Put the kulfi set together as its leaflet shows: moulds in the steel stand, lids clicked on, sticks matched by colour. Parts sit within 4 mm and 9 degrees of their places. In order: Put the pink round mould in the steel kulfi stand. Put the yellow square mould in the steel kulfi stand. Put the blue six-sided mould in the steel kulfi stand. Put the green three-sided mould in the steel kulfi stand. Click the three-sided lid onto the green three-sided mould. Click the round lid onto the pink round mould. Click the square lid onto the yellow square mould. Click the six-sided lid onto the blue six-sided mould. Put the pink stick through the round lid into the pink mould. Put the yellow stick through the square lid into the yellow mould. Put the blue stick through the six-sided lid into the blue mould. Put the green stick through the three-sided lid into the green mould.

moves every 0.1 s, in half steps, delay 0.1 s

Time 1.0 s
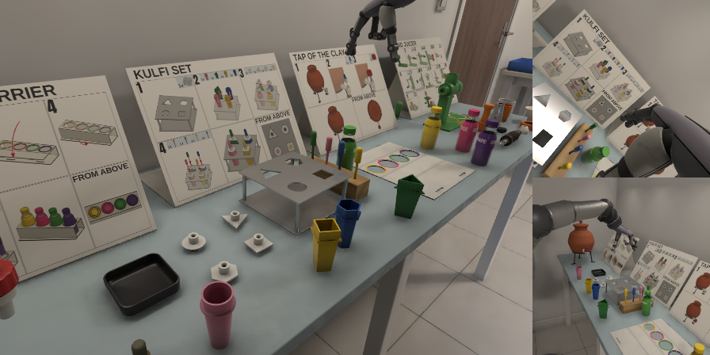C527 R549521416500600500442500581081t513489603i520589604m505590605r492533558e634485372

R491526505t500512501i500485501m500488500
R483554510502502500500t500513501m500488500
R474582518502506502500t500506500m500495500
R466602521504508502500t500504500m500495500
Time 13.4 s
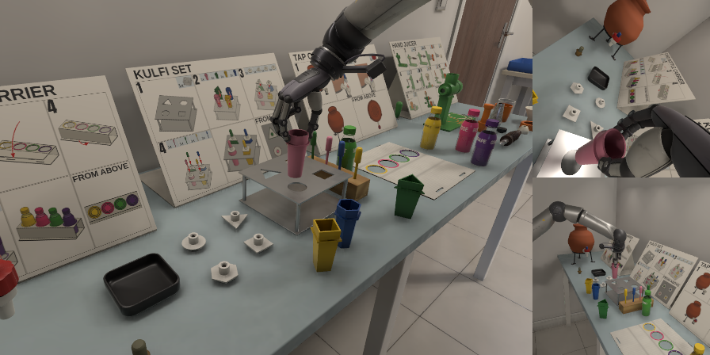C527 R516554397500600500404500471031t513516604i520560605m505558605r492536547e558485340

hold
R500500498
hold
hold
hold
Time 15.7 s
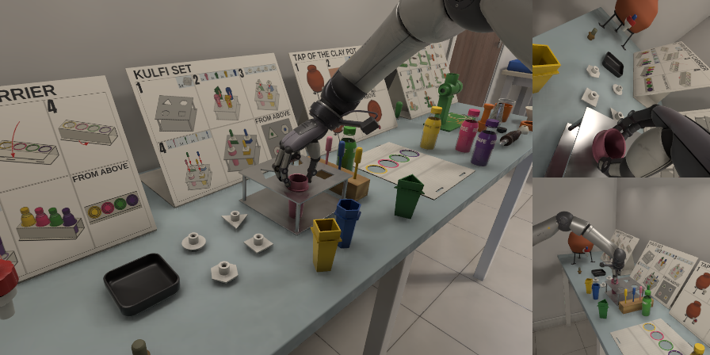C527 R517577397500600499404500471032t513515605i520561605m505559605r492536547e557495347

R500474496t500497500i500503500m500503500
R501458490t500496500i500504500m500504500
R508452457500504500500t500491500i500510500m500512500r500499504
R520456416500506500500t500493500r500498505
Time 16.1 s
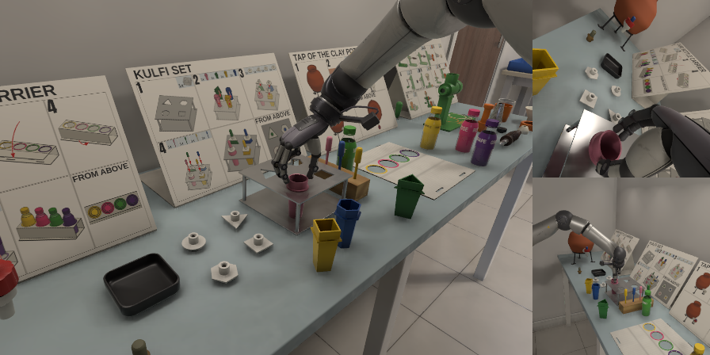C527 R517573396500600499404500471040t513511605i520565605m505563605r492536547e557491344

R528466378500508500500r500498506e500402416
R536476357502508498500r500499505e482408396
R537484351502510498500i500501500e467422386
R536492357500510498500e461440388
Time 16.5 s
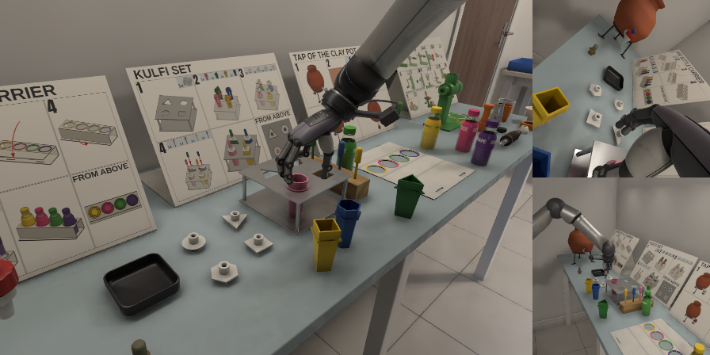C527 R521568379500600500403500474055t513505605i520572605m505573605r492533554e556476329

R527510388500508500500r500500501e460470418
R520528424
R510530461
hold
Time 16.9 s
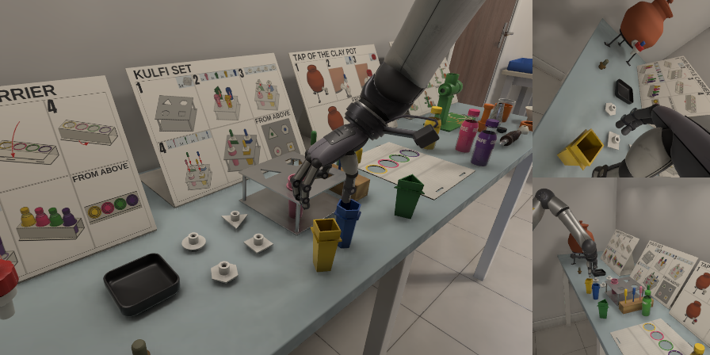C527 R526569362500600500402500478055t513505605i520573605m505573605r492534555e551472319

R503508492
hold
hold
hold
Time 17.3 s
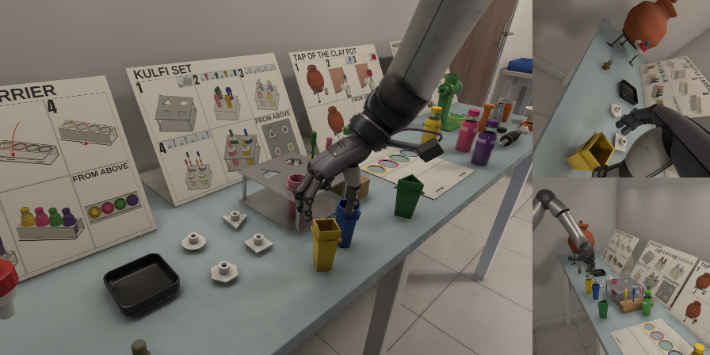C527 R526571361500600500402500478055t513505605i520573605m505573605r492534555e551473320

R500508500500506500500t500504500i500496500m500496500
R500516500500512498500t500505500m500495500
R500526500500514498500i500496500m500495500
R500530500500512498500t500504500i500495500m500495500
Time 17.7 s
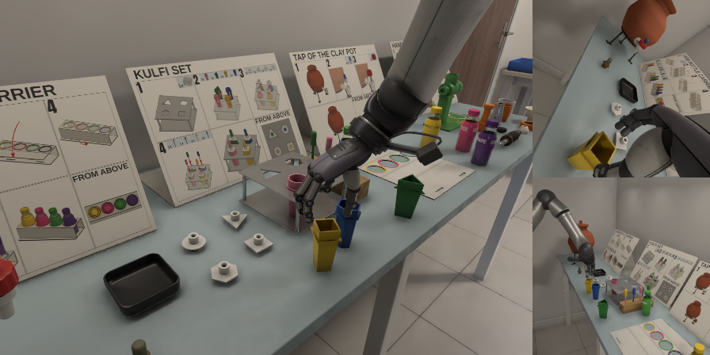C527 R526573361500600500401500483047t513509605i520569605m505568605r492534555e550473320

R500530500500508500500t500504500i500495500m500495500
R500526498t500504500i500495500m500495500
R500518498t500504500i500495500m500495500
R500512498t500504500i500495500m500495500
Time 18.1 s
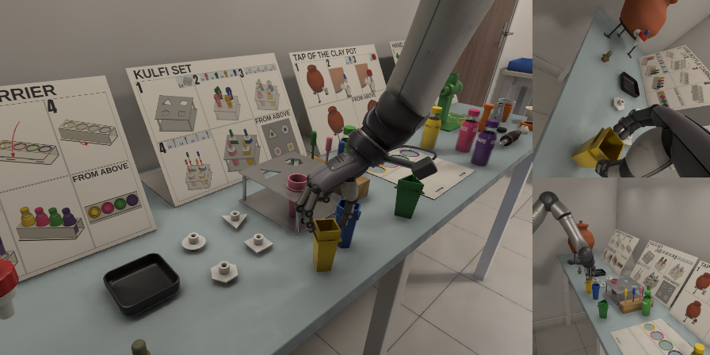C527 R526578361501600500401500486036t513514605i520563606m505562605r492534555e550475323

Rt500504500i500494500m500495500
Rt500505500i500494500m500495500
Rt500501500i500499500m500499500
Rt500507499i500498499m500497499r500500499
Rt501513497i499495498m500495497r500500498
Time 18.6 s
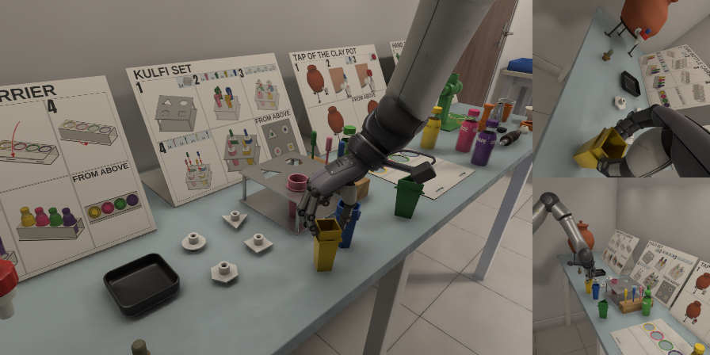C527 R526579361500600500401500486031t513515605i520559606m505559606r492534555e550475323

Rt501516496i499493498m500493497r500500497
R500496498t501514497
R500476498500504500500t501515497i499492498m500492498r500500498
R500450498500508500500r500500498
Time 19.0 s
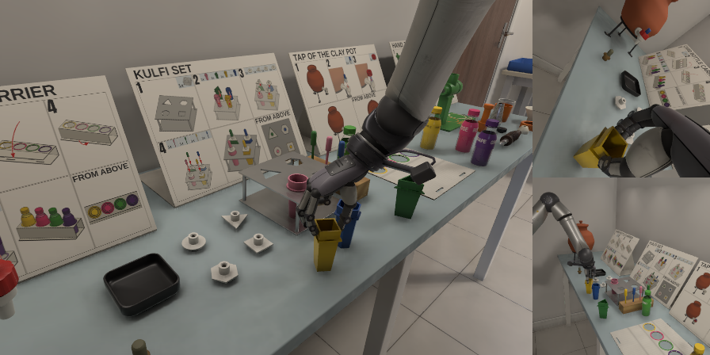C527 R526578361501600500401501487029t513517604i520558605m506558605r492534552e550475323

R500414498500516500500r500500498
R500384498500524500500
R501362506500530500500r500500498e500458398
R504358517500534500500e490472400
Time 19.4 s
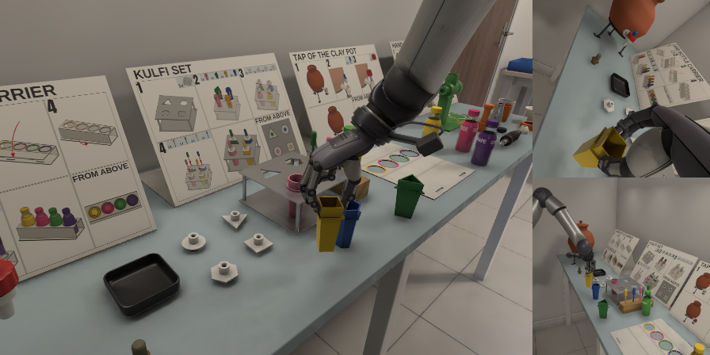C527 R526563361501600500400501497029t513517604i520558605m506558605r492534550e550469311

R506376539500538500500e485488432
R508406561500542500500r500501499
R510442585500546500500
R512470602500548500500
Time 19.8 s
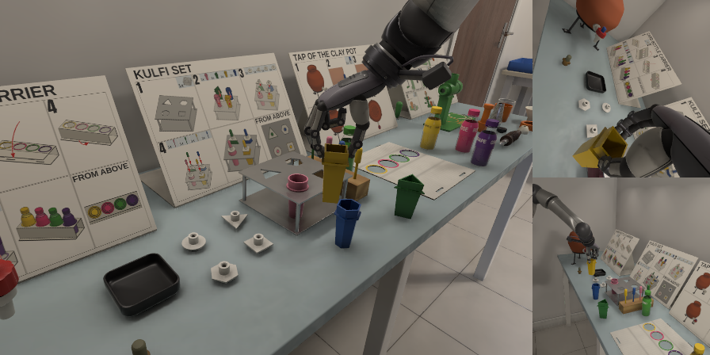C527 R527546369501600499402501519029t513517604i520558605m506558605r492534548e548468303

R514494618500550500500r500501499
R517508628502550500500
R519516637502550500500
R518518639502552500500
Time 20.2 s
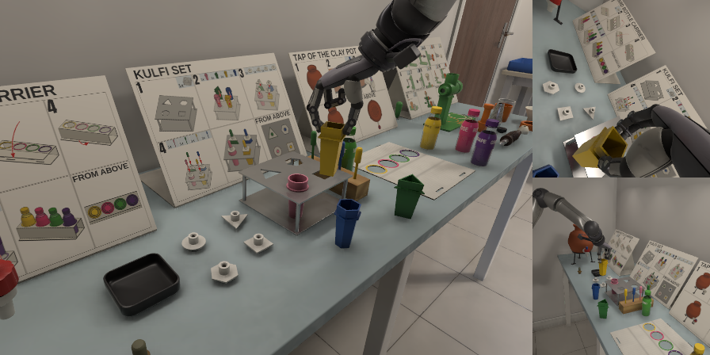C527 R529546389501600499411501545029t513517604i520558605m506558605r492535547e545473314

R517520628502550500500e494552582
R517522614502548500500
R512532584502538500500
R509540553502526500500
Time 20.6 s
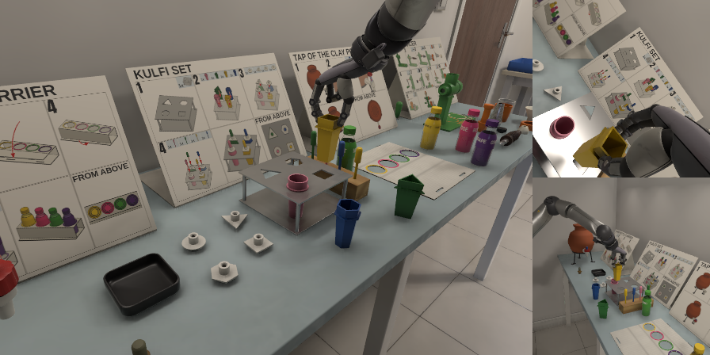C527 R532550408500600499425501566028t513517604i520558605m506558605r492535547e544481325

R503534526
hold
hold
hold
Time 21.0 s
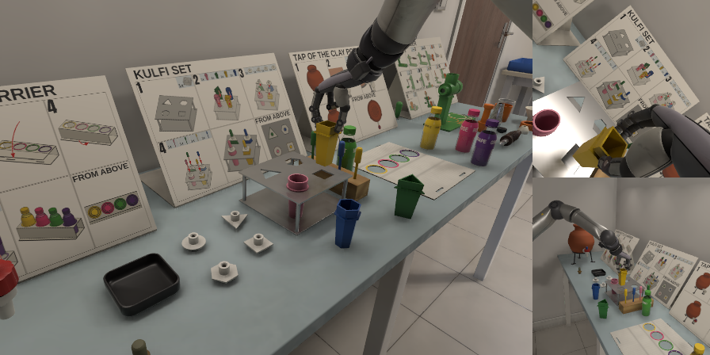C527 R532554412500600500429501571028t513517604i520558605m506558605r492535547e543484328

hold
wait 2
R500508496
R501520494502500498500
R499540494
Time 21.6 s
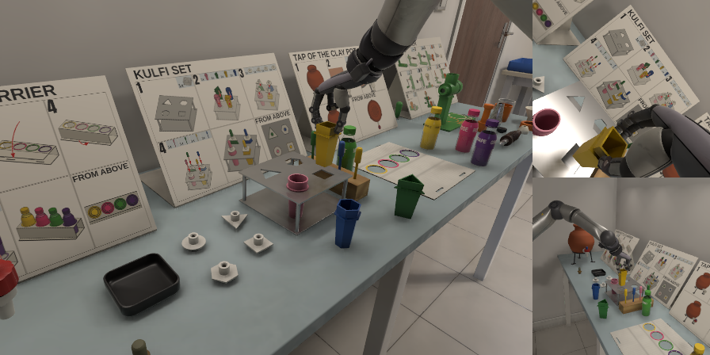C527 R532555412500600500429500570028t513517604i520558605m506558605r492535547e543484328

R499556494
R498572496502498498500
R500580498
R500580498
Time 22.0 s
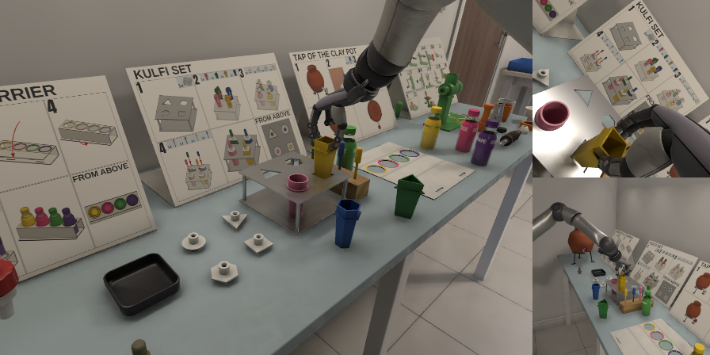C527 R532566411501600501429500570028t513517604i520558605m506558605r492535547e542487331

R502570498
R500552498
R502536498
R500520498
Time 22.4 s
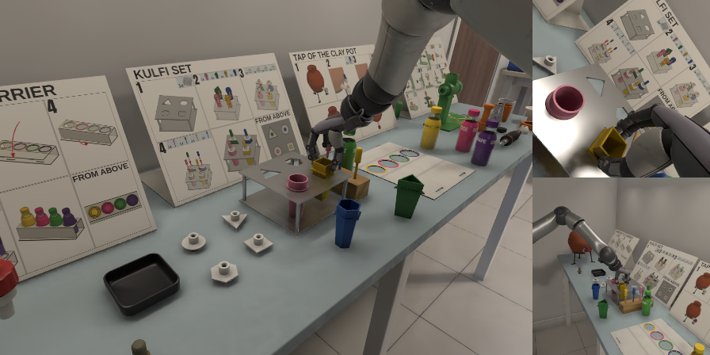C527 R532576411502600501428500570028t513517604i520558605m506558605r492535547e543491335

hold
hold
hold
hold
Rt500515497i500493499r500501499
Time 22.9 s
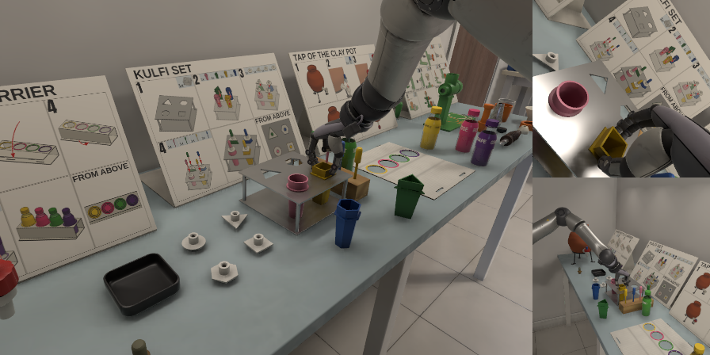C527 R532577411502600501428500570028t513517604i520558605m506558605r492535547e543492335

R500498498t500507499i500497500m499496499
R500496498t501500500i499500500m500499500r500499500
Rt500499500i499502500m500501500r500499501
R500494498t500498500i500503500m500503500
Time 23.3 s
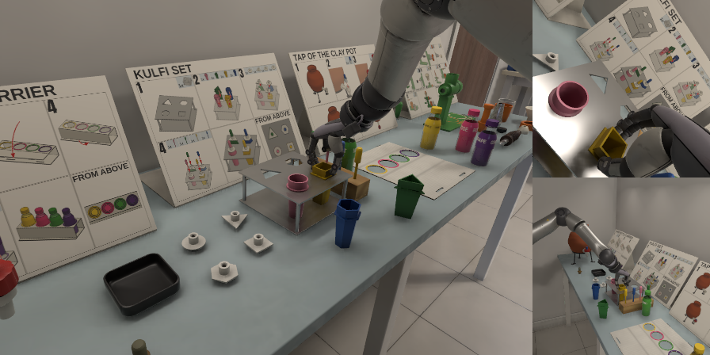C527 R532577411502600501428500570032t513515604i519559605m506559606r492535547e543492335

R500482498t500497500i500504500m500504500
R500464498t500493500i500508500m500510500r500500502
R501444486500492502500t500491500i500511500m500512500r500499504e508470483
R505430466500482502500r500499505e513456471
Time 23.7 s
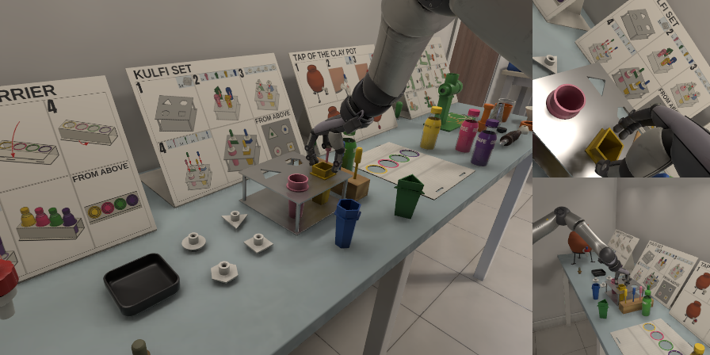C527 R532573411501600501428500569047t513509605i519568606m506569606r492535549e543490334

R511440435500472502500r500499505e518444462
R518472399498466500500t500499500i500502500e521442454
R523504372498462500500r500500502e521444454
R524524358498460502500
